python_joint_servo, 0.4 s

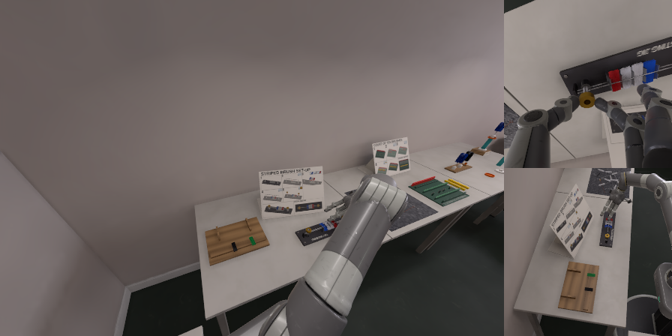R joints 74 56 9 67 -11 60 -152, 369 -663 91, 23 -4 -97, 45 89 7, 25, tips 0 -27 175, 30 94 177, 0 22 177, -30 95 176. Torso joints 761. Camera 19 115 850, 75 -38 -55, -45 -89 0
arm.servo_j([1.293, 0.971, 0.152, 1.161, -0.187, 1.049, -2.649])
arm.gripper.move(0.025)
arm.move_thumb(0.000, -0.027, 0.175)
arm.move_index(0.030, 0.094, 0.177)
arm.move_middle(0.000, 0.022, 0.177)
arm.move_ring(-0.030, 0.095, 0.176)
torso.move(0.761)

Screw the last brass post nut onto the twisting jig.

arm.servo_j([1.293, 0.990, 0.153, 1.160, -0.184, 1.027, -2.646])
arm.gripper.move(0.011)
arm.move_thumb(0.000, -0.018, 0.173)
arm.move_index(0.030, 0.095, 0.176)
arm.move_middle(0.000, 0.008, 0.172)
